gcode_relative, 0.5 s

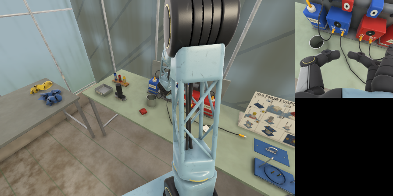R 643 -281 1088, 50 -46 -73, -68 -74 0, 19, tips 0 -22 158, 30 125 157, 0 21 160, -30 125 157. Base. Head -23 41. Camera 17 170 1704, 70 -30 -65, -39 -92 0

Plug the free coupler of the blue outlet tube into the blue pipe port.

G91 G1 X-119.3 Y-14.6 Z-37.0 A11.0 B15.2 C24.7 S19.4
